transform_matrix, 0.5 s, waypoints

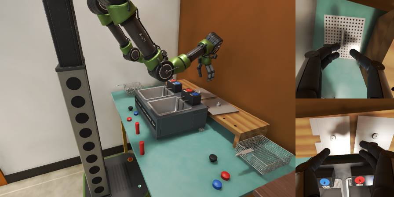R 643 -94 1008, 16 -1 -99, 1 -100 2, 68, tips 0 -43 146, 12 42 147, -12 42 147. L 640 382 846, 21 10 -97, 16 -99 -7, 22, tips 0 20 146, 12 -19 147, -12 -19 146. Base. Camera -28 -873 1321, 30 85 -43, 94 -35 -3
right matrix: 0.987 0.010 0.162 0.643 0.013 -1.000 -0.015 -0.094 0.162 0.017 -0.987 1.008; gripper: 0.068; thumb: 0.000 -0.043 0.146; index: 0.012 0.042 0.147; middle: -0.012 0.042 0.147
left matrix: 0.966 0.156 0.205 0.640 0.137 -0.985 0.102 0.382 0.218 -0.070 -0.973 0.846; gripper: 0.022; thumb: 0.000 0.020 0.146; index: 0.012 -0.019 0.147; middle: -0.012 -0.019 0.146
base: 0.000 0.000 0.000

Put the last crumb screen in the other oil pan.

right matrix: 0.987 0.010 0.161 0.643 0.013 -1.000 -0.015 -0.094 0.161 0.017 -0.987 1.008
left matrix: 0.959 0.166 0.229 0.659 0.145 -0.984 0.107 0.397 0.244 -0.069 -0.967 0.813; gripper: 0.021
